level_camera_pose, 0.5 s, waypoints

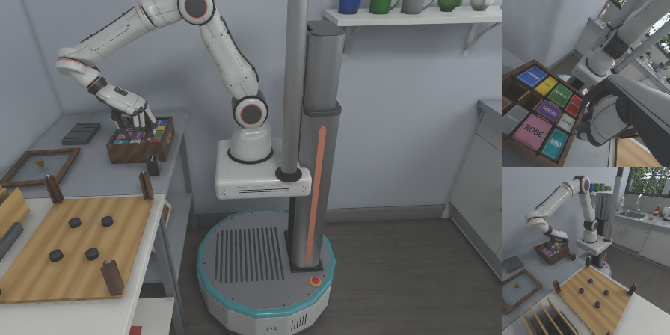R -410 547 1039, -1 100 0, 100 1 7, 49, tips 21 31 177, 34 101 178, 9 102 178, -14 57 94, -30 56 85. Base. Camera 1441, -1 55 83, 100 1 0
R398637510499600500600501507049t500500500i500500500m500500500r500500500l500500500 B500500500

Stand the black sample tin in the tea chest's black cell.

R413644493500600500599500511049
